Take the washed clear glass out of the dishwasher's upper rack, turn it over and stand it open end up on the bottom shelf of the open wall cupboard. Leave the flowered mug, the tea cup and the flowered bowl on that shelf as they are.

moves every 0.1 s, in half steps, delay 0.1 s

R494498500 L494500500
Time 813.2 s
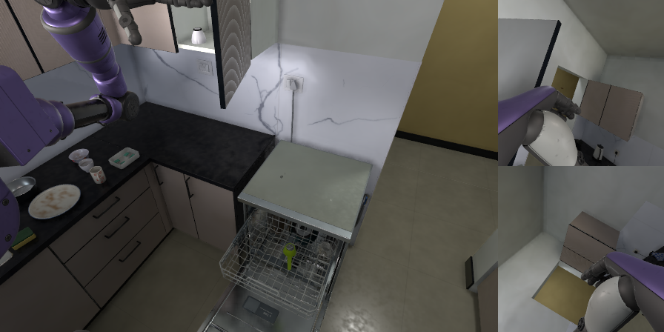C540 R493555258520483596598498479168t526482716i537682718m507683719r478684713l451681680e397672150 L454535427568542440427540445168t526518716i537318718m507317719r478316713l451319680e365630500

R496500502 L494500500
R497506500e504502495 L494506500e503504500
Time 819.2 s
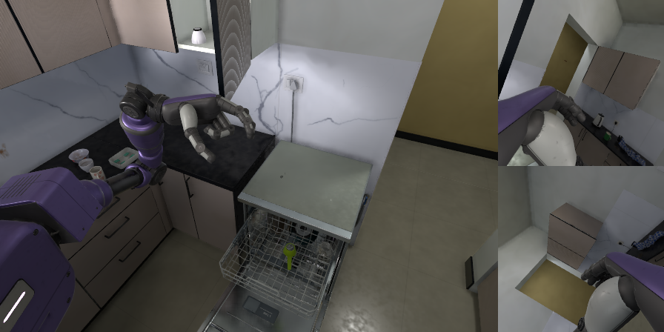C540 R493627258521483596598498479168t526481716i537682718m507683719r478684713l451681680e397737138 L485624420558541429419519445112t526489718i541353719m511349719r483430616l462431604e377710494

L580568487484494507500t500490500i500512500m500512500
L577572487485492508500t500490500i500511500m500512500
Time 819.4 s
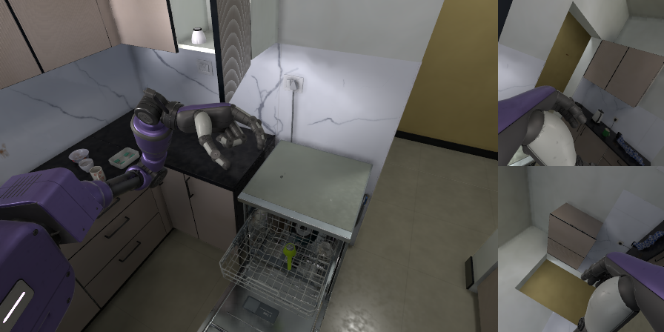C540 R493627258521483596598499479168t526481716i537682718m507683719r478684713l451681680e397737138 L495630418556539427418513444098t526483718i541361719m511356719r483430616l462431604e378713493

L573574489487492510500t500490500i500505500m500512500
L570576489488490508500t500490500i500504500m500505500
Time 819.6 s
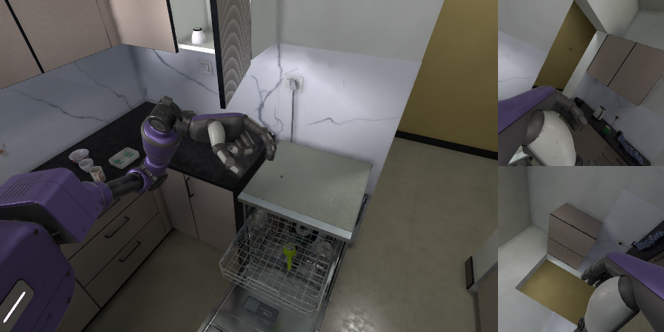C540 R493627258521483596598498479168t526481716i537682718m507683719r478684713l451681680e397737138 L503638416556538426418507443084t526477718i541368719m511364719r483430616l462431604e378716491

L567582489488490508500t500498500i500501500m501500500
L564584489488490508500t500496499i500505499m500503499r500499498l501500499
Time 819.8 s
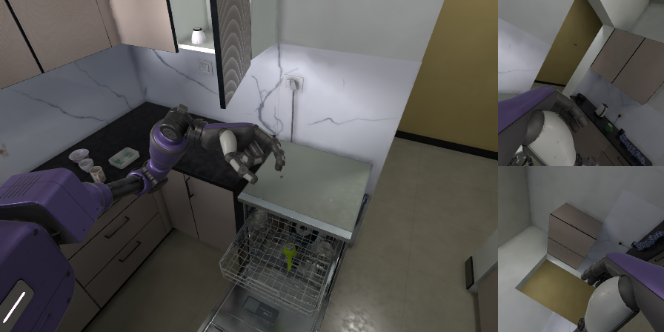C540 R493627258521483596598498479168t526481716i537682718m507683719r478684713l451681680e397737138 L511647415556536425420502441076t526471718i541369719m511368719r483430616l462431604e378719490

L562586492491490508500t500499500i500501500m500503500r500499500l501500500
L557588491491490508500t500495500
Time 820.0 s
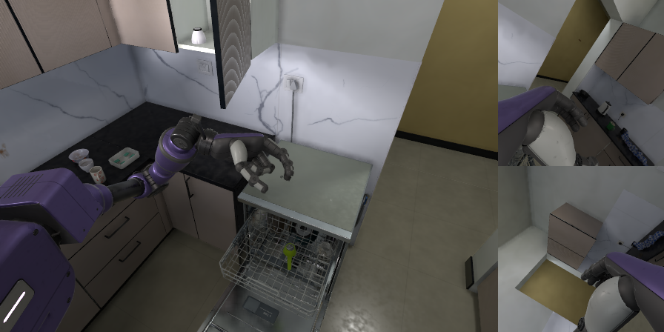C540 R493627258521483596598499479168t526481716i537682718m507683719r478684713l451681680e397737138 L519656414556535425421497439074t526470717i541372719m511369719r483430615l463431604e379722487

L555590492492490506500i500501500r500500501e518534470
L551592493493490508500t501487498i499506499m500505498r500500496l500500497
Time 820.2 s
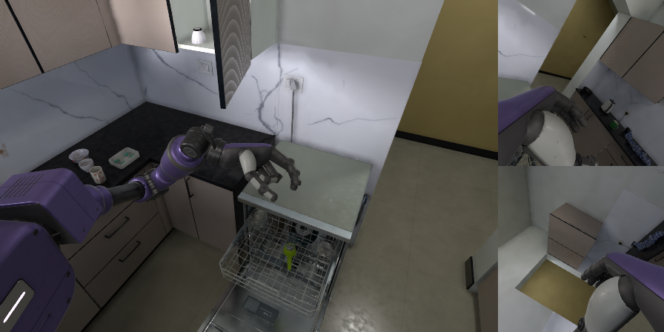C540 R493627258521483596598498479168t526481716i537682718m507683719r478684713l451681680e397737138 L526666413557535425422492437071t526468718i542371719m511371719r483429615l463431604e379726484

L548596494493488508500t500498500i500501500m500501500r500501500l500500501
L545596494493488508500i500497500m500499500r500500501l500500501
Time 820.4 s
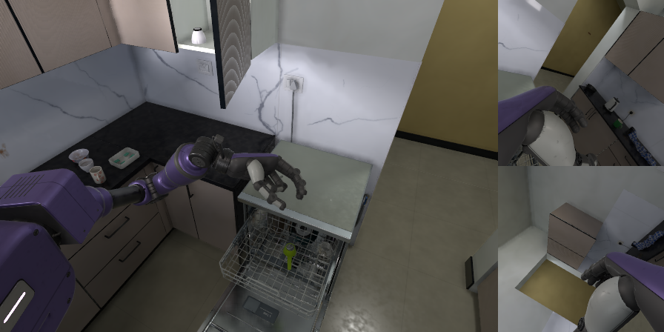C540 R493627258521483596598499479168t526482716i537682718m507683719r478684713l451681680e397737138 L532676412558535426424489436061t527462717i541375719m511373718r483430614l463431602e379730482

L542598494495488506500t499505501m500497501
L539598497496488507500
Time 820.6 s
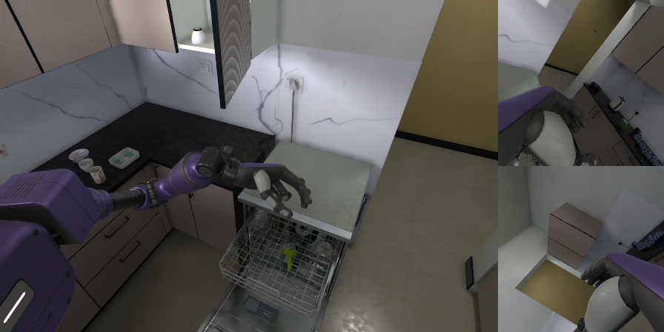C540 R493627258521483596598498479168t526481716i537682718m507683719r478684713l451681680e397737138 L537686411559534427427486434066t526464717i541372719m511371719r483430615l463431604e379735478

L534602497496488507500e513542454
L531600500498488506500e509542452
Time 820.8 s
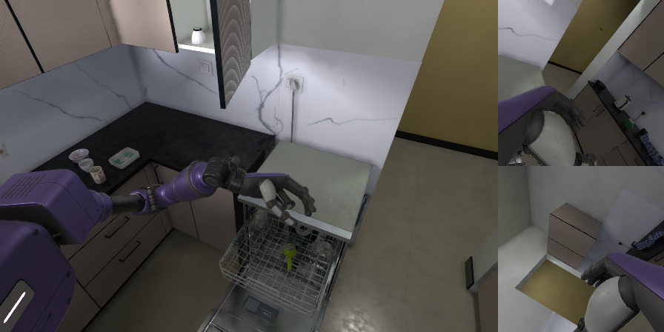C540 R493627258520483596598498479168t526481716i537682718m507683719r478684713l451681680e397737138 L542697411561535429430483431068t526465718i541370719m511371719r483430616l463431604e379740473

L528602501498488506500e509544450
L526604501499488507500e509544447
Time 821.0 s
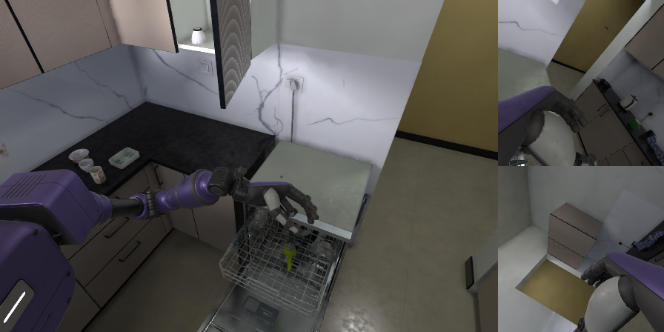C540 R493627258520483596598498479168t526481716i537682718m507683719r478684713l451681680e397737138 L545708411562536430432481429069t526465718i541370719m511371719r483430616l463431604e377744470

L521606503500486506500e507544446
L519604503500486506500e504544443
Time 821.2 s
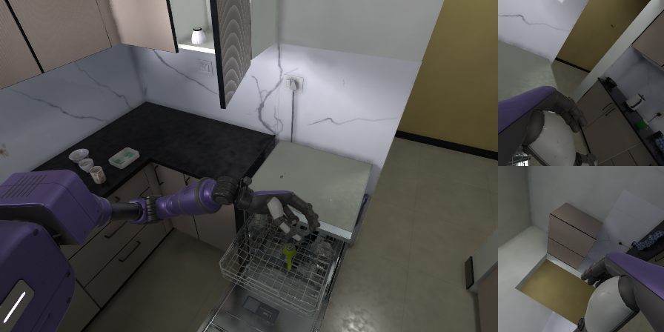C540 R493627258520483596598499479168t526481716i537682718m507683719r478684713l451681680e397737138 L549720411564537433435479427069t526465718i541370719m511371719r483430616l463431604e376748465

L516608506500486506500e503544442
L513604509502486504500e501542440
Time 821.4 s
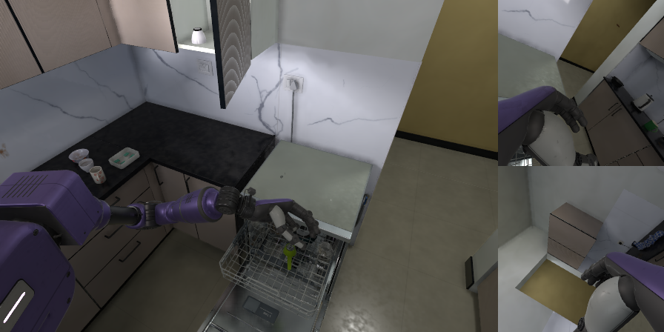C540 R493627258520483596598498479168t526482716i537682718m507683719r478684713l451681680e397737138 L551732412566538435438478424069t526465718i541370719m511371719r483430616l463431604e374753461

L508606512505486504500e500540442
L505606515505486504500e498540441
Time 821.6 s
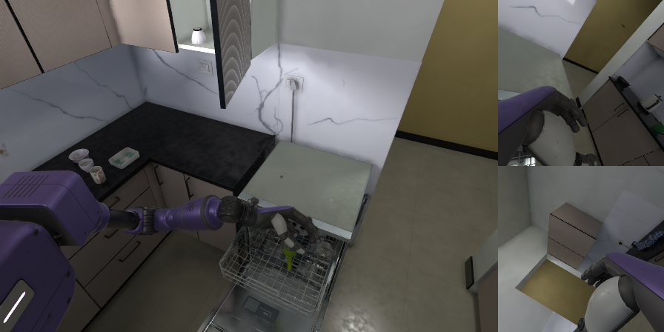C540 R493627258520483596598498479168t526482716i537682718m507683719r478684713l451681680e397737138 L553743413568539438442478422069t526465718i541370719m511371719r483430616l463431604e372757456

L503604518505486504500e497538439
L499606520507484504500e495536438
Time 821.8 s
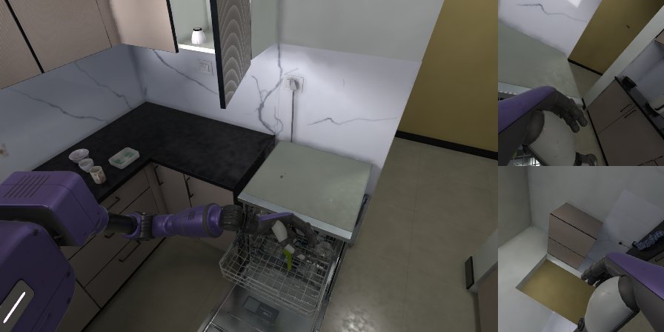C540 R493627258520483596598498479168t526481716i537682718m507683719r478684713l451681680e397737138 L554755415570541442445479419069t526465718i541370719m511371719r483430616l463431604e369761451

L495604525509484502500e494534437
L491602529509484502500e494534437
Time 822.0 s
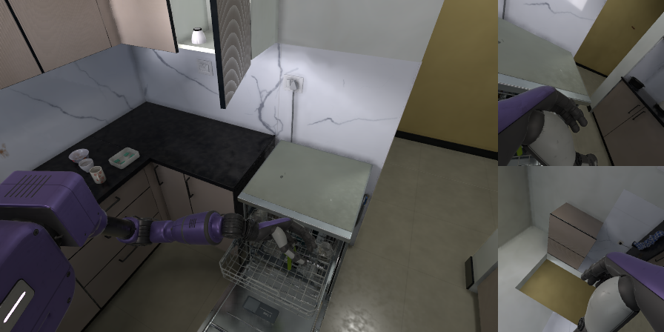C540 R493627258520483596598498479168t526481716i537682718m507683719r478684713l451681680e397737138 L554766417572544446449481416069t526465718i541370719m511371719r483430616l463431604e366764446

L490600536510484501500e494534437
L486598541511482499500e494532434
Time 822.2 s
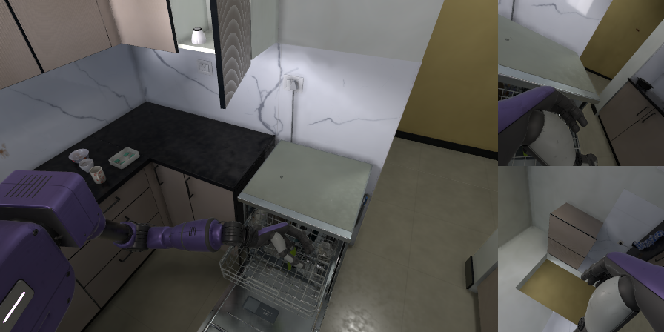C540 R493627258520483596598498479168t526481716i537682718m507683719r478684713l451681680e397737138 L553777421575545451453484413069t526465718i541370719m511371719r483430616l463431604e363767441

L482594548513482500500e493530431
L477588554516482500500e495528429
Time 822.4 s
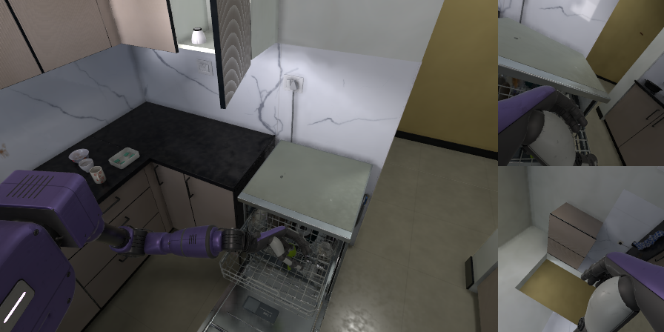C540 R493627258520483596598498479168t526482716i537682718m507683719r478684713l451681680e397737138 L552788426577547457458488410069t526465718i541370719m511371719r483430616l463431604e360770436

L473582562516482500500
L471576570517480499500
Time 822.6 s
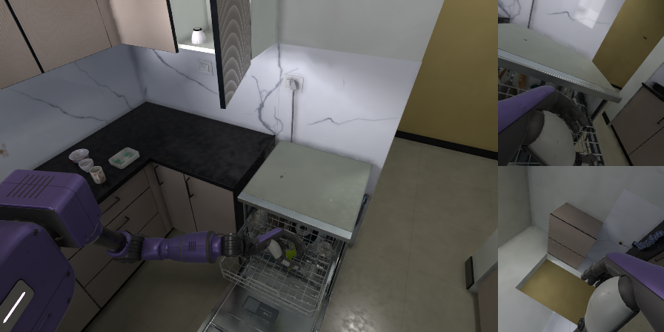C540 R493627258520483596598498479168t526481716i537682718m507683719r478684713l451681680e397737138 L550798432579549464462494408069t526465718i541370719m511371719r483430616l463431604e357773431

L472564573517482496500
L470552572517482496500e506520429
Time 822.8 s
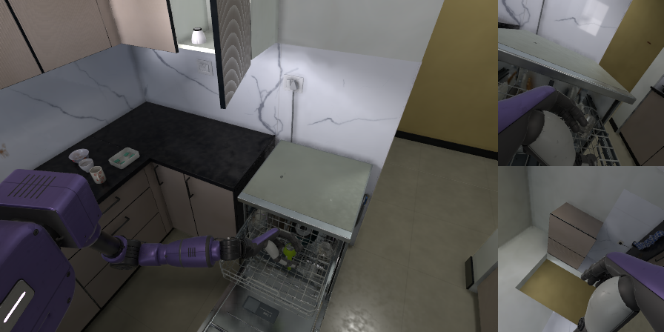C540 R493627258520483596598498479168t526481716i537682718m507683719r478684713l451681680e397737138 L548806441582550472467500405069t526465718i541370719m511371719r483430616l463431604e354775425

L472540563515484497500e512518434
L479526546511486499500e519512450
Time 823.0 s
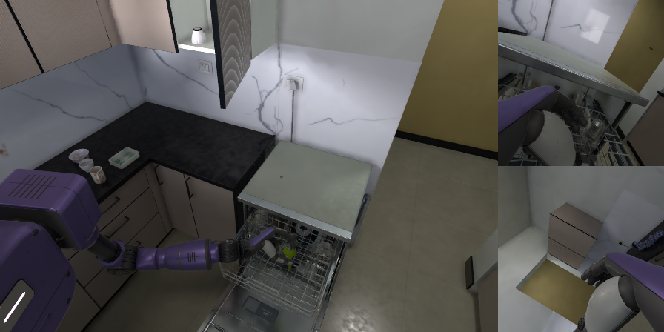C540 R493627258520483596598498479168t526482716i537682718m507683719r478684713l451681680e397737138 L545811448584550478472506404069t526465718i541370719m511371719r483430616l463431604e351777420

L488514526506490500500e523506473
L495504515e526502482
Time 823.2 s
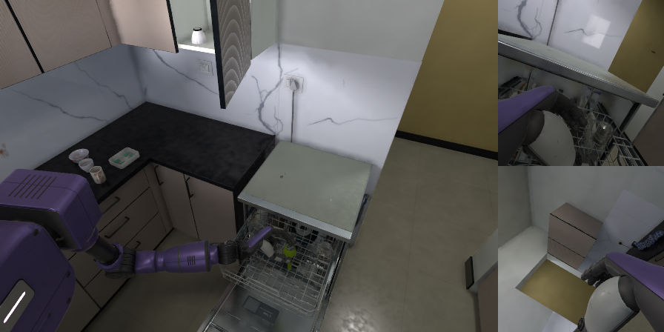C540 R493627258520483596598498479168t526482716i537682718m507683719r478684713l451681680e397737138 L543813453585551483475510404069t526465718i541370719m511371719r483430616l463431604e350778416

Le526502488
hold
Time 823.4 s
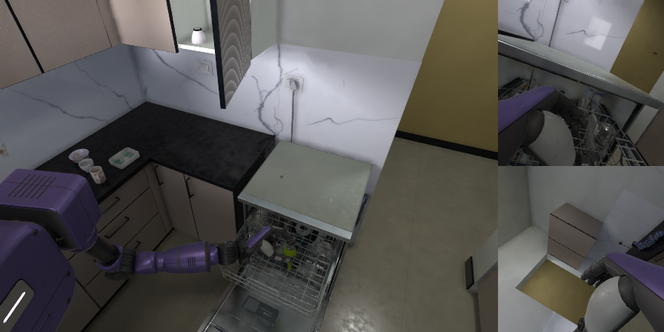C540 R493627258520483596598498479168t526481716i537682718m507683719r478684713l451681680e397737138 L543814454585551484476510404069t526465718i541370719m511371719r483430616l463431604e350778415

hold
hold
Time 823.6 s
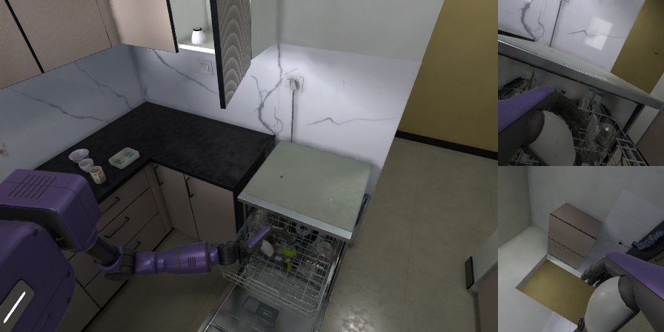C540 R493627258520483596598498479168t526482716i537682718m507683719r478684713l451681680e397737138 L543814454585551484476510403069t526465718i541370719m511371719r483430616l463431604e351778415

hold
L496496502
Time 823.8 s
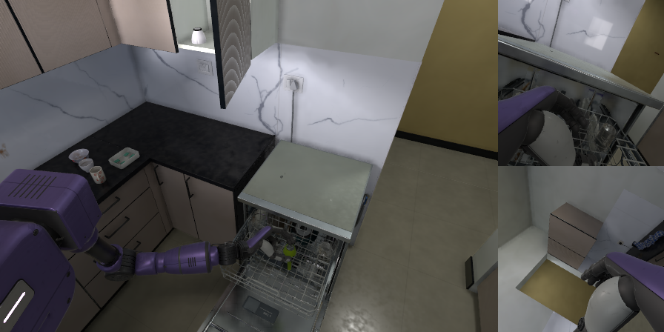C540 R493627258520483596598498479168t526481716i537682718m507683719r478684713l451681680e397737138 L543814454585551485477510403069t526465718i541370719m511371719r483430616l463431604e351778415

L496494502501500498500
hold
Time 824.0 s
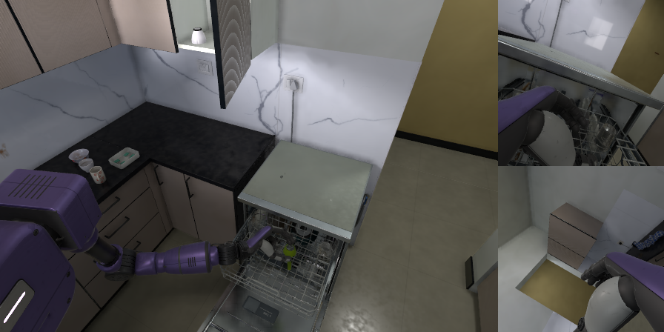C540 R493627258520483596598498479168t526482716i537682718m507683719r478684713l451681680e397737138 L543814454585551485477510403069t526465718i541370719m511371719r483430616l463431604e351778415

hold
hold
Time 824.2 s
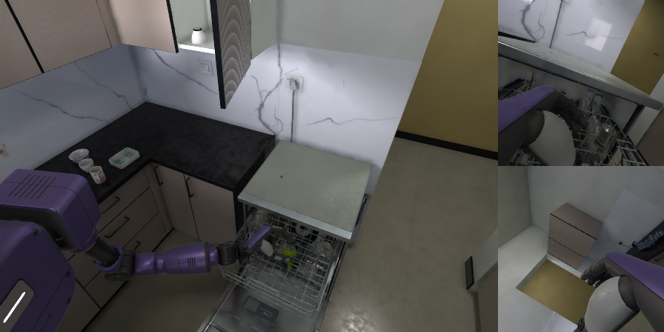C540 R493627258520483596598498479168t526481716i537682718m507683719r478684713l451681680e397737138 L543813454585551485477511403069t526465718i541370719m511371719r483430616l463431604e350778414

L516502506
L536506513498498499500e564496499
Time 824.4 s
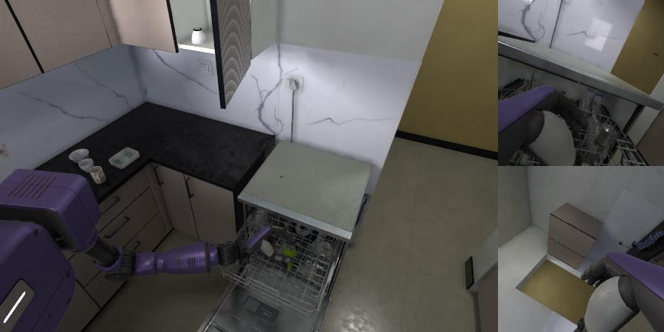C540 R493627258520483596598498479168t526482716i537682718m507683719r478684713l451681680e397737138 L543814454585551485477511403069t526465718i541370719m511371719r483430616l463431604e350778414

L561510521
L579514528500498500500
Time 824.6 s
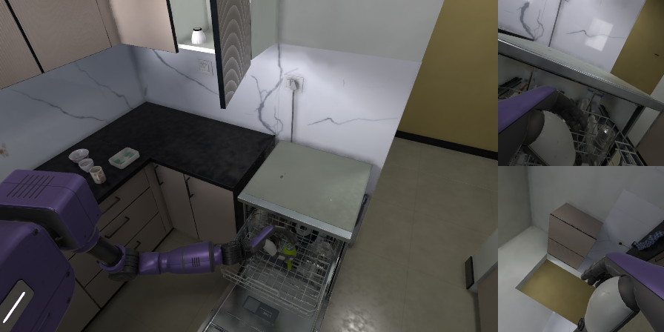C540 R493627258521483596598498479168t526482716i537682718m507683719r478684713l451681680e397737138 L549815456586550485477510403069t526465718i541370719m511371719r483430616l463431604e355778414

L592514531500496500500e628482489
R497498500 L596516532499496502500
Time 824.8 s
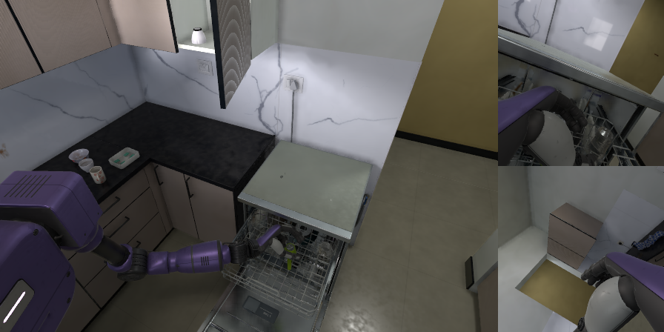C540 R493627258521483596598498479168t526481716i537682718m507683719r478684713l451681680e397737138 L558817459586549485477510403069t526465718i541370719m511371719r483430616l463431604e364777414

L596518535499496502500
L591520536
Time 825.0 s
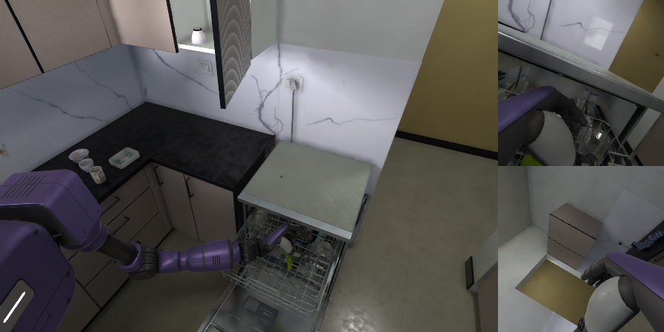C540 R493627258521483596598499479168t526481716i537682718m507683719r478684713l451681680e397737138 L570819462586548484477509403069t526465718i541370719m511371719r483430616l463431604e376775414

L575524523500494503500e636458458
L556524511e619460447
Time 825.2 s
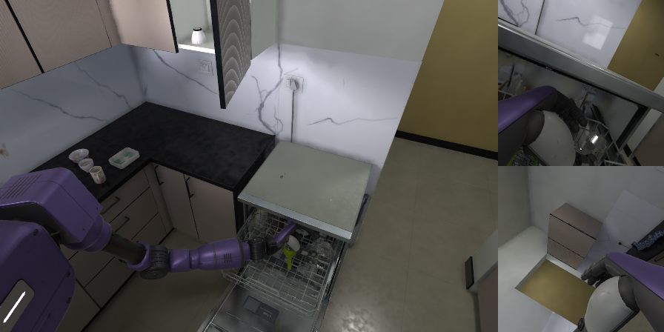C540 R493627258521483596598499479168t526481716i537682718m507683719r478684713l451681680e397737138 L580822466587547484477509403069t526465718i541370719m511371719r483430616l463431604e389771413

L536518502503492503500e598466442
L522512495e580468447
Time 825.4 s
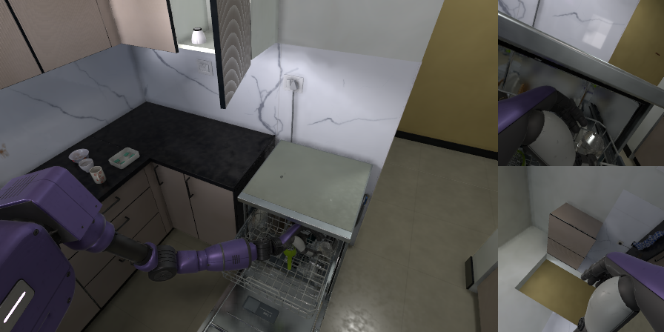C540 R493627258521483596598499479168t526481716i537682718m507683719r478684713l451681680e397737138 L586825467587547484477509403068t526465718i541370719m511372719r483430616l463431604e399768410

R496498502 L516512493e568468464
L516514493m500498500e561468487
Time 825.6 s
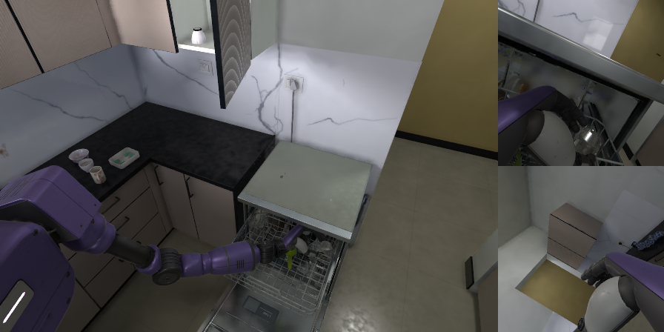C540 R493627258521483596598498479168t526481716i537682718m507683719r478684713l451681680e397737138 L588827466587548487479511403068t526465718i541370719m511371719r483430616l463431604e404766405

L515514495e557468504
L514510496497500500500m500498501e552466513
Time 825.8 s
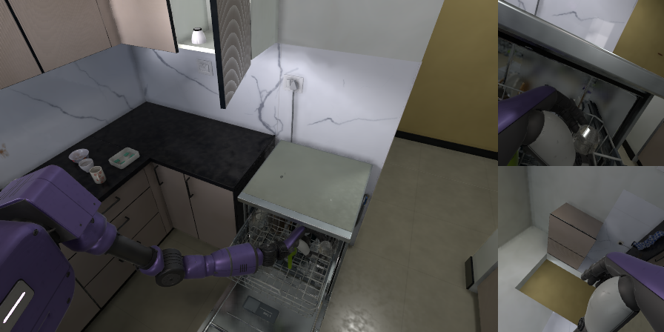C540 R493627258521483596598498479168t526481716i537682718m507683719r478684713l451681680e397737138 L590829465587548488480511403069t526465718i541370719m511371719r483430616l463431604e408764403

L507500498
L498494499
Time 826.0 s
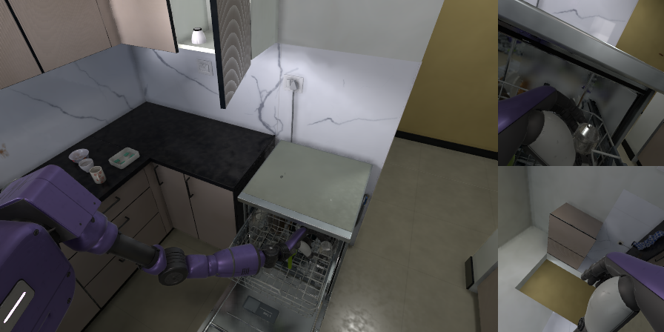C540 R493627258520483596598498479168t526481716i537682718m507683719r478684713l451681680e397737138 L592831465587547488481510402069t526466718i541370719m511371719r483430616l463431604e412762403

hold
Lm500498500
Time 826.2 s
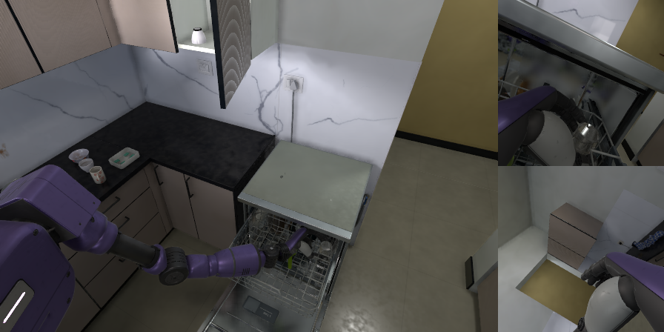C540 R493627258520483596598498479168t526481716i537682718m507683719r478684713l451681680e397737138 L592831465587547488481510402069t526466718i541370719m511371720r483430616l463431604e412762403

Lt500496500i500503500m500504500
Lt500488500i500511501m500512500
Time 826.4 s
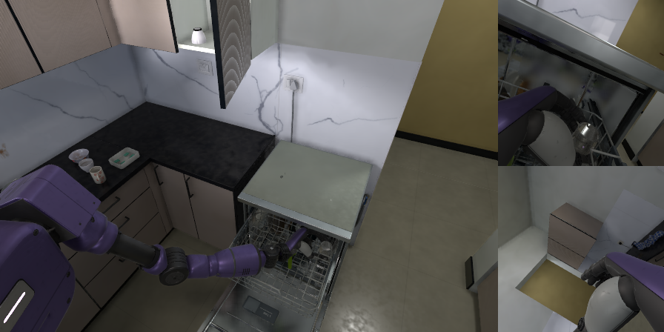C540 R493627258520483596598498479168t526481716i537682718m507683719r478684713l451681680e397737138 L592831465587548488481510402069t526466718i541370719m511371719r483430616l463431604e413762403

Lm500512500
Lt500501500i500511500m500501499
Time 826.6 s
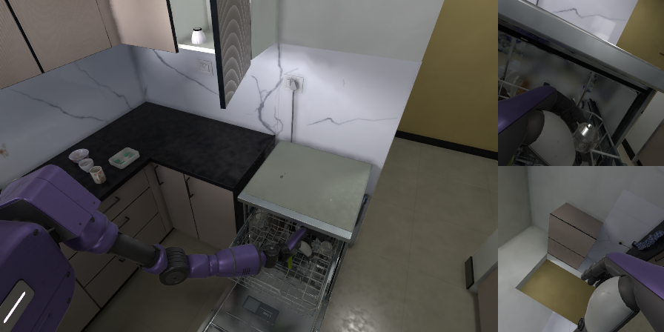C540 R493627258520483596598498479168t526481716i537682718m507683719r478684713l451681680e397737138 L593831465587548488481510402059t526461718i542375720m511376720r483430616l463431604e413762403

Lt501490498i499502499m500504498r500500498l501500498
Lt502478495i499506497m499508496r500500495l501499495
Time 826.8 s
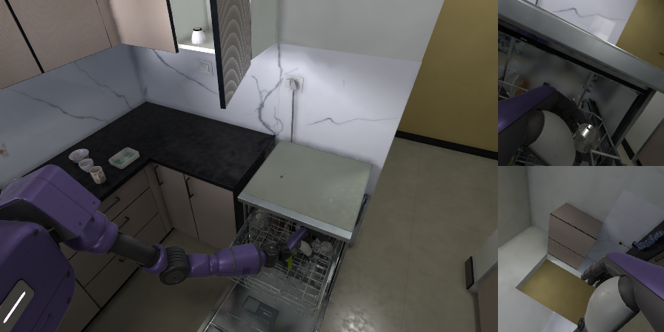C540 R493627258520483596598498479168t526481716i537682718m507683719r478684713l451681680e397737138 L593831465587548487480510402060t526464718i542378720m511377720r483430616l463431604e413761404

L491488498502502501500t502468493i498509497m499513496r500500495
L485478503506502500500t502471493i499512497r500500495l501499496e501496520
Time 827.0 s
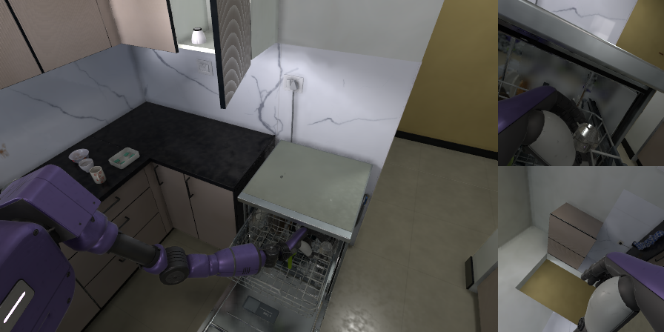C540 R493627258520483596598498479168t526481716i537682718m507683719r478684713l451681680e397737138 L593831465587548487480510403057t527461718i542376719m511377719r483430612l463431601e413761404

L478468510507504498500t502471493i499513497m500515495r500500495l501499496e487502531
L473458513510504495500m500515496r500499495l501499496e480506530
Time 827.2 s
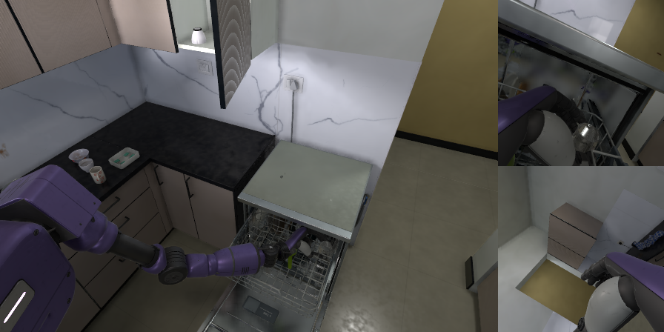C540 R493627258520483596598498479168t526482716i537682718m507683719r478684713l451681680e397737138 L591830466587548488479513403057t526460717i541376719m511377719r483430610l463430599e411762404

L473450513511504494500r500499495l500499496e479506527
L477450512506504490500r499499495l500499496e483502533
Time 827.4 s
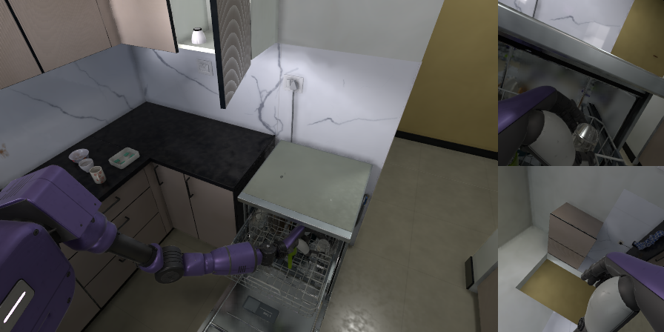C540 R493627258520483596598498479168t526481716i537682718m507683719r478684713l451681680e397737138 L589827467587548489479517404056t526459717i542378719m511377719r483429606l463429596e407764406

L481456507499502486500e489498543
L483460504496500483500m499516495r499499495l500499496e492494546
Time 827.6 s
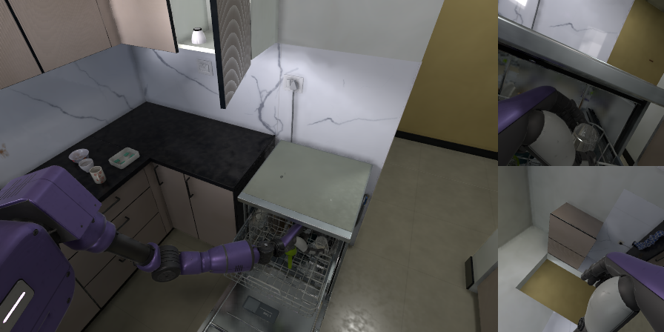C540 R493627258520483596598498479168t526481716i537682718m507683719r478684713l451681680e397737138 L587823469589545489479519404055t527459717i542378719m511377720r483429603l462429593e403766409

L482462503497500485500e491492550
L470456492497500485500r500498497l500499497e477502536
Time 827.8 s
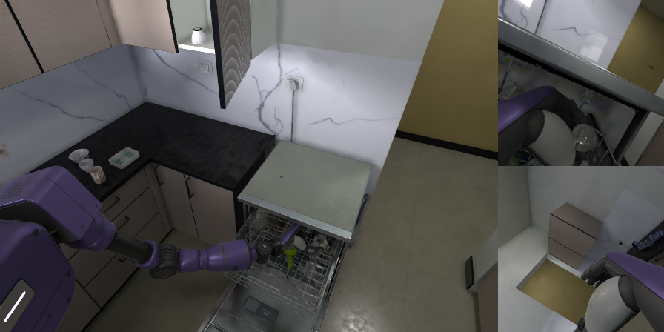C540 R493627258520483596598498479168t526481716i537682718m507683719r478684713l451681680e397737138 L586819469591540490481519404054t527459717i542379718m511377720r483429601l462428591e400767412

L452454485496498486500e463518500
L440460472t501473494r500497499e451528465
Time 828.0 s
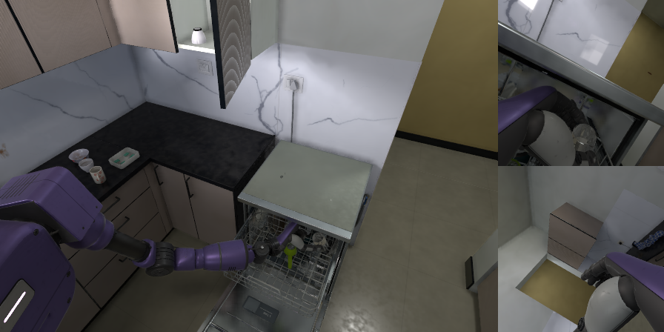C540 R493627259520483596598498479168t526482716i537682718m507683719r478684713l451681680e396737138 L582815469593536490482519403054t527459717i542379718m510377720r483428599l462427590e395768415

L433468464497502497500e446528459
L426474460499500502500i498509499r499497499e435524478
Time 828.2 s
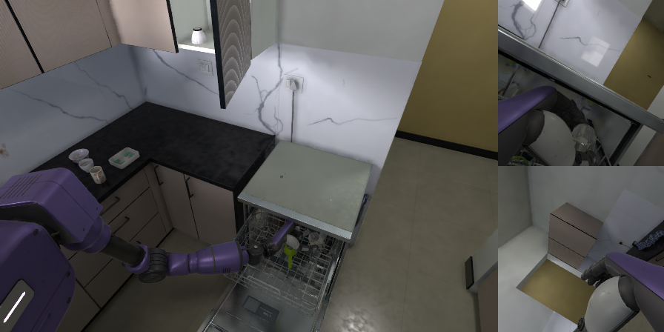C540 R493627258520482596598498479168t526481716i537682718m507683719r478684713l451681680e397737138 L576812466593534490483518403054t527459717i542379718m510377720r483426599l461427589e388772410

L416470460499500502500e421520506
L416468462499502502500e424514514
